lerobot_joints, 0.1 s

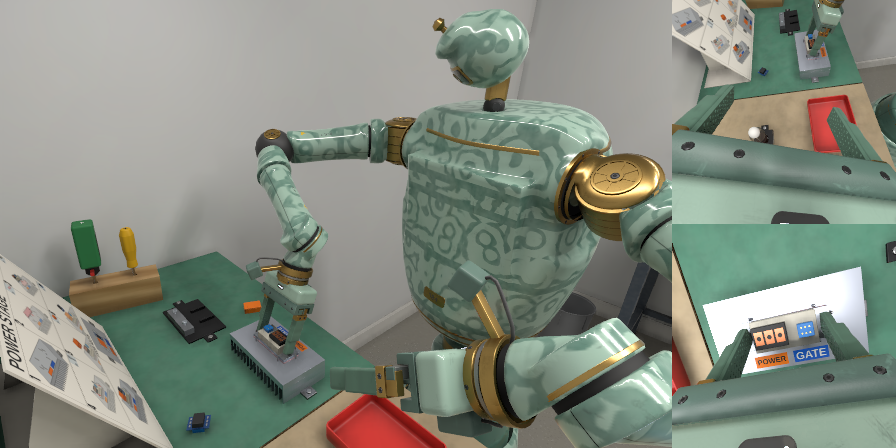R joints 94 32 -115 114 -146 74 62, 466 -112 68, 34 7 -94, 20 -98 0, 80. L joints 51 66 -38 105 -82 75 -97, 483 235 265, 20 -82 -54, -94 -1 -33, 110. Torso joints 329. Base. Camera 708 483 572, -49 -78 -38, -85 52 4
{"right_j1.pos": 94.4, "right_j2.pos": 32.2, "right_j3.pos": -114.9, "right_j4.pos": 113.7, "right_j5.pos": -146.3, "right_j6.pos": 73.7, "right_j7.pos": 62.2, "right_grip.pos": 73, "left_j1.pos": 51.1, "left_j2.pos": 66.1, "left_j3.pos": -37.5, "left_j4.pos": 105.3, "left_j5.pos": -82.1, "left_j6.pos": 75.2, "left_j7.pos": -96.9, "left_grip.pos": 100, "t1.pos": 329.5, "forward.pos": 0.0, "left.pos": 0.0, "turn_left.pos": 0.0}

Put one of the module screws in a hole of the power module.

{"right_j1.pos": 95.3, "right_j2.pos": 32.5, "right_j3.pos": -114.6, "right_j4.pos": 114.6, "right_j5.pos": -145.7, "right_j6.pos": 74.4, "right_j7.pos": 61.9, "right_grip.pos": 78, "left_j1.pos": 51.1, "left_j2.pos": 66.1, "left_j3.pos": -37.5, "left_j4.pos": 105.3, "left_j5.pos": -82.1, "left_j6.pos": 75.2, "left_j7.pos": -96.9, "left_grip.pos": 100, "t1.pos": 329.5, "forward.pos": -0.1, "left.pos": -0.2, "turn_left.pos": 0.0}
